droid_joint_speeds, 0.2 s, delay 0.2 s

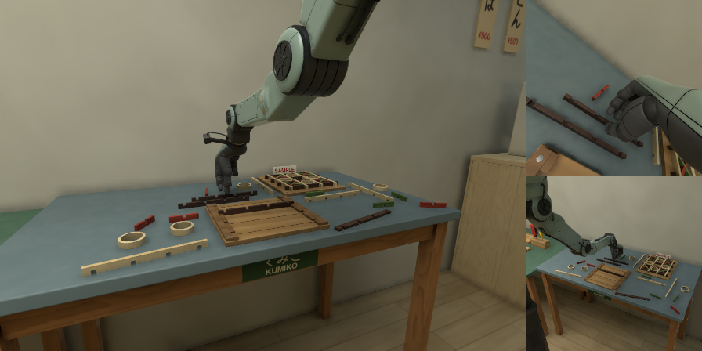R joints -15 35 47 -1 -45 2, 770 200 43, 0 0 -100, 97 23 0, 15, tips 19 39 149, 31 73 150, 8 74 150, -13 49 79. Torso joints 776. Base. Camera -103 214 278, 96 -16 -22, -16 -99 0

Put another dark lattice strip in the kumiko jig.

[0.00, 0.06, -0.22, 0.00, 0.16, 0.01, 0.87, 0.000, 0.000, 0.000, 0.000, 0.000, 0.000, 0.000, 0.000, 0.000, 0.000, 0.000, 0.000, 0.000, 0.000, 0.000, 0.00]
